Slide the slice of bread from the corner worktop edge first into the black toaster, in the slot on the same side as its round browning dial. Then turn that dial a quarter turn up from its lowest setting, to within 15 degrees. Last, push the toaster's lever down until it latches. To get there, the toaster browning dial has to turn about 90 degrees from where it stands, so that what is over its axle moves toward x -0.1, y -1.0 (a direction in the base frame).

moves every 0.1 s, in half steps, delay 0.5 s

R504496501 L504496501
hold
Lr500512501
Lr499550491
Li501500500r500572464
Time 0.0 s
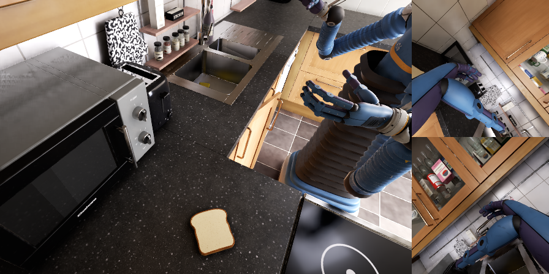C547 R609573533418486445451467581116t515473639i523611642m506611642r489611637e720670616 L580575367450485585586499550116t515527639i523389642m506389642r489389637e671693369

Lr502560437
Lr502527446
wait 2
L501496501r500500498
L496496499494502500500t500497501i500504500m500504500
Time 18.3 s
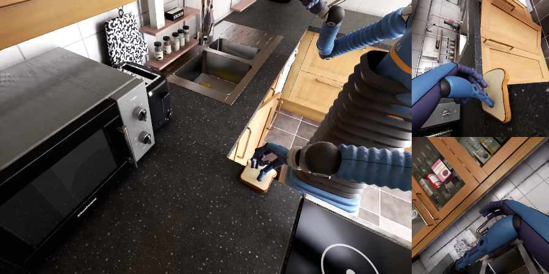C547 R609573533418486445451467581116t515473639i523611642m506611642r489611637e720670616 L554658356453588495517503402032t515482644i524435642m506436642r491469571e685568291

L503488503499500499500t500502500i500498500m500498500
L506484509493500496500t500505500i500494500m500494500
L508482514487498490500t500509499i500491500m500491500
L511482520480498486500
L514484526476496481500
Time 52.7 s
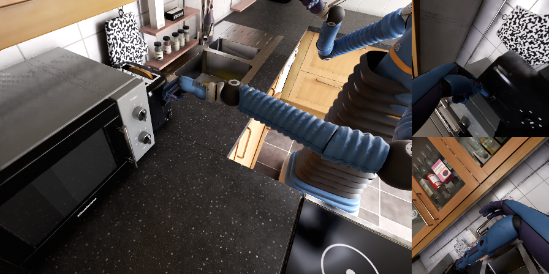C547 R609573533418486445451467581116t515473639i523611642m506611642r489611637e720670616 L473629410424565505565576495000t517458642i515448644m506464580r491468567e622601325

L501514501r500500501
L504508499i500505499
L503506500
hold
Lt499510499i501506499
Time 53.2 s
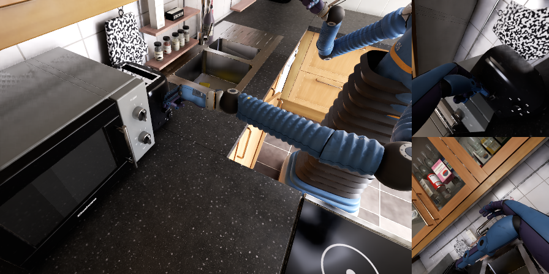C547 R609573533418486445451467581116t515473639i523611642m506611642r489611637e720670616 L473639410424565505565576495000t517457642i514447644m506465581r491468570e621604326

Lt499511499
Li500506498m499500500
Li500506498
hold
L503500500t499512498
L503494500
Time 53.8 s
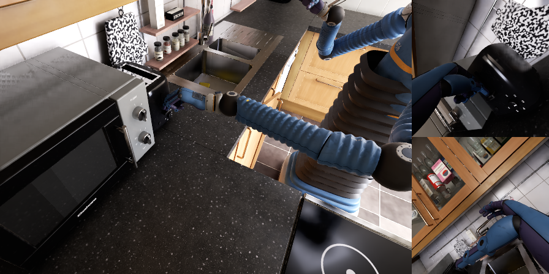C547 R609573533418486445451467581116t515473639i523611642m506611642r489611637e720670616 L473640410424565506564576496000t518454642i513445646m506465581r491468570e621604326

L507482499i502506498m499500500
L513468496
L527454490t498518499i501499500m499500500
L544446488t498534499i500482501m499500500
L561442482t499541498i500471499
L572442480t498543496i500475499
L574444478t498529495i500483498
L568448481t498517496i500493499
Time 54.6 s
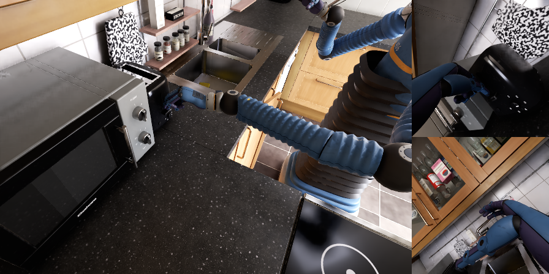C547 R609573533418486445451467581116t515473639i523611642m506611642r489611637e720670616 L474637409424565505565576496000t519455642i515446645m505465581r491468570e622603325

L554460487t498508497i500497499m501501500
L537472492500500500500t499505498i500501499
L520484497
Lt499503499m501500499
Li500501500
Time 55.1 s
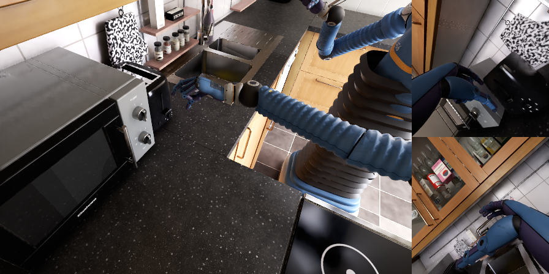C547 R609573533418486445451467581116t515473639i523611642m506611642r489611637e720670616 L491622404424565505565576495043t517497643i515414644m504465581r491468570e635591312

Li500501499
L503494500
hold
Lt499501500i500501500
hold
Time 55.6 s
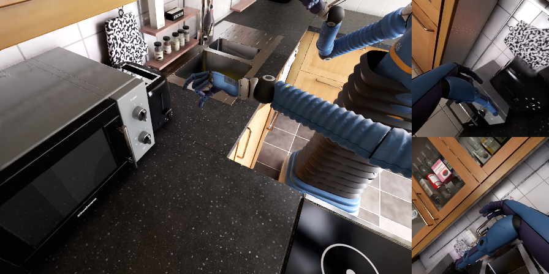C547 R609573533418486445451467581116t515473639i523611642m506611642r489611637e720670616 L497618402424565505565576495045t516500643i515414643m506466581r491468570e638588310

hold
hold
hold
hold
hold
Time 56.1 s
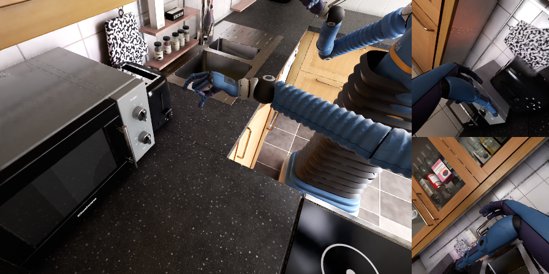C547 R609573533418486445451467581116t515473639i523611642m506611642r489611637e720670616 L497618402424565505565576496046t515501643i515416642m506466581r491468570e639588310

hold
hold
hold
hold
hold
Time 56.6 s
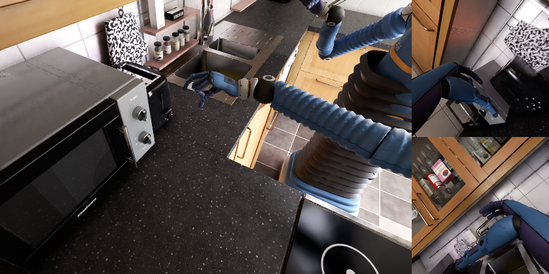C547 R609573533418486445451467581116t515473639i523611642m506611642r489611637e720670616 L497618402424565505565576496046t515502643i515416642m506466581r491468570e639588310

done
